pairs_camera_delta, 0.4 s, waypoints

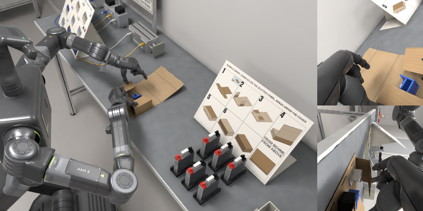R -151 -36 1416, 47 -13 87, -75 -58 32, 71, tips 7 -12 122, 15 106 124, 6 44 74, -10 40 66, -22 39 59. L -107 -125 1466, 32 65 69, -95 22 22, 54, tips 16 1 124, 15 -94 126, 6 -43 74, -10 -40 66, -21 -40 59. Base. Camera 1055, 0 -69 -72

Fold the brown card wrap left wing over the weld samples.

R: position x=+6 y=+4 z=+14 rotation rx=-5.0 ry=+10.2 rz=+4.0 grip=+2 thumb thumb_x=+10 thumb_y=-2 thumb_z=+0 index index_x=+1 index_y=-1 index_z=+0 middle middle_x=+0 middle_y=+0 middle_z=+0 ring ring_x=+0 ring_y=+0 ring_z=+0 little little_x=+0 little_y=+0 little_z=+0 | L: position x=+1 y=+10 z=+7 rotation rx=+0.2 ry=+0.5 rz=+0.7 grip=-1 thumb thumb_x=+0 thumb_y=+0 thumb_z=+0 index index_x=+0 index_y=+0 index_z=+0 middle middle_x=+0 middle_y=+0 middle_z=+0 ring ring_x=+0 ring_y=+0 ring_z=+0 little little_x=-1 little_y=+0 little_z=-1 | base forward=+0 left=+1 turn_left=+0.0
